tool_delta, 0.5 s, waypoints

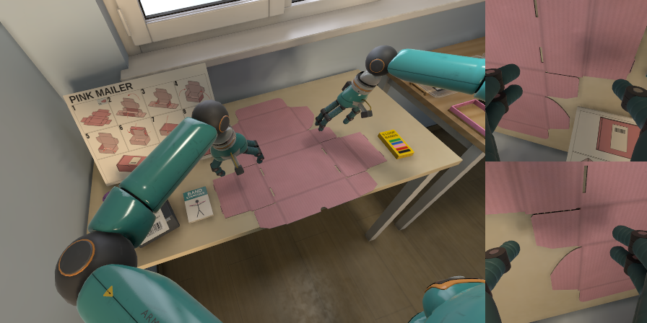R 256 576 601, -28 96 9, -91 -23 -36, 94, tips 0 -57 146, 12 54 147, -12 54 147. L -50 541 417, 16 96 25, -93 23 -28, 93, tips 0 57 146, 12 -54 147, -12 -54 147. Base. Camera 657, -6 78 62, 100 8 0

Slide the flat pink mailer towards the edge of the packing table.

R504494522501500500487t500506500i500495500m500495500 L458491548499500500483t500486499i500511500m500511500 B500500500
